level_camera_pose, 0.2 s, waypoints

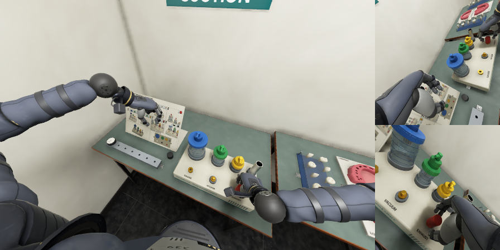R 234 596 175, 0 100 -1, 26 1 97, 40, tips 15 19 125, 24 75 125, 6 74 125, -10 40 63, -22 40 56. L -155 391 387, 0 100 0, -87 0 -49, 26, tips 15 -26 124, 24 -67 125, 6 -67 126, -10 -40 66, -21 -39 60. Base. Camera 1472, 0 73 68, 100 0 0
R559649294500600499526501597040t500500500i500500500m500500500r500500500l500500500 L461598347500600500413500451026t500500500i500500500m500500500r500500500l500500500 B500500500

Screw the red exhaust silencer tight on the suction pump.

R559649294500600500483500599041r500500502l500500502 Lt500501501l500500499
